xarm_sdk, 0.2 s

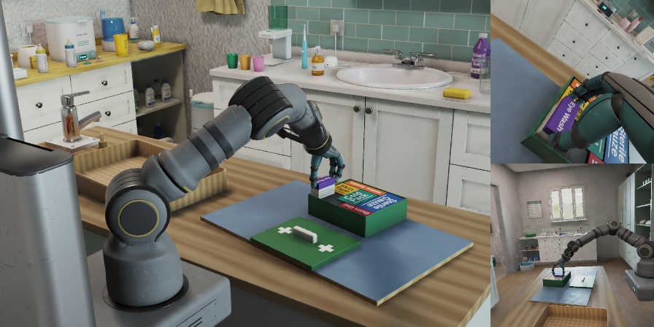R 630 -13 98, 3 14 -99, 98 -20 0, 52, tips 13 7 105, 18 72 105, 3 71 105. Base. Camera -587 -741 657, 74 58 -34, 61 -79 -3
arm.set_servo_cartesian([630.0, -12.7, 97.8, 180.0, -8.2, 78.2])
arm.set_gripper_position(550)
arm.move_thumb(12.8, 6.9, 104.6)
arm.move_index(17.9, 71.8, 105.5)
arm.move_middle(3.3, 71.5, 105.4)
base.move(0.0, 0.0, 0.0)

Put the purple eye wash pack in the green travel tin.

arm.set_servo_cartesian([630.3, -12.3, 83.2, 180.0, -8.2, 78.2])
arm.set_gripper_position(397)
arm.move_thumb(12.8, 11.9, 104.5)
arm.move_index(17.9, 69.7, 105.5)
arm.move_middle(3.3, 69.3, 105.2)
